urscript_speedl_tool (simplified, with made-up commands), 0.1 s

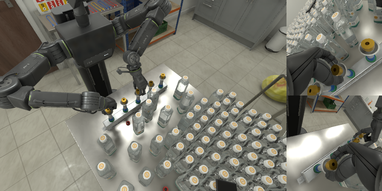R -167 654 358, -8 99 -12, 51 15 84, 34, tips 12 16 104, 20 62 106, 6 63 105, -8 33 55, -18 33 50. L -13 654 485, -10 99 12, -63 -15 76, 35, tips 13 -15 105, 20 -63 105, 5 -62 106, -8 -34 55, -18 -33 50. Base. Camera 823, 2 82 57, 100 -3 0

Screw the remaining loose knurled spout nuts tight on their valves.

right: speedl(in_tool([0.004, 0.004, -0.004, 0.00, -0.17, -1.52]), a=5)
right: rq_move(176)
right: set_thumb([0.000, 0.000, 0.000])
right: set_index([0.000, 0.000, 0.000])
right: set_middle([0.000, 0.000, 0.000])
right: set_ring([0.000, 0.000, 0.000])
right: set_little([0.000, 0.000, 0.000])
left: speedl(in_tool([0.001, 0.005, -0.001, 0.03, 0.26, -1.51]), a=5)
left: rq_move(180)
left: set_thumb([0.000, 0.000, 0.000])
left: set_index([0.000, 0.000, 0.000])
left: set_middle([0.000, 0.000, 0.000])
left: set_ring([0.000, 0.000, 0.000])
left: set_little([0.000, 0.000, 0.000])
set_base([0.000, 0.000, 0.00])
